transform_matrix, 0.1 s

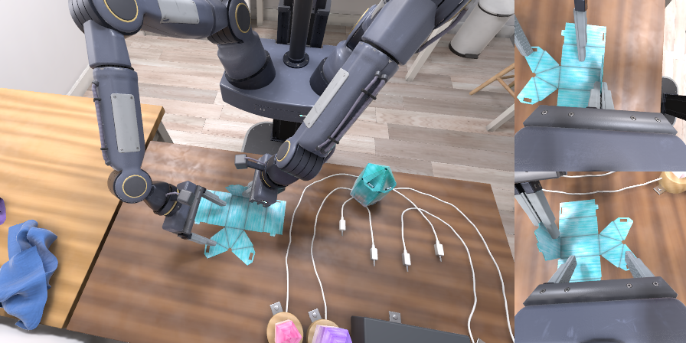R 569 -121 34, -2 65 -76, 100 3 0, 92. L 476 -59 40, 2 -50 -87, -100 -3 0, 1. Base. Camera 730 32 642, -46 -11 -88, -20 98 -2
right matrix: -0.021 1.000 -0.017 0.569 0.763 0.027 0.645 -0.121 0.645 0.001 -0.764 0.034; gripper: 0.092
left matrix: 0.029 -0.999 0.016 0.476 -0.866 -0.034 -0.499 -0.059 0.499 0.001 -0.867 0.040; gripper: 0.001
base: 0.000 0.000 0.000

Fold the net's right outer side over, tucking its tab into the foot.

right matrix: -0.019 1.000 -0.019 0.551 0.850 0.027 0.526 -0.175 0.526 -0.006 -0.850 0.043; gripper: 0.060
left matrix: 0.028 -0.999 0.018 0.476 -0.860 -0.034 -0.508 -0.060 0.509 -0.001 -0.861 0.040
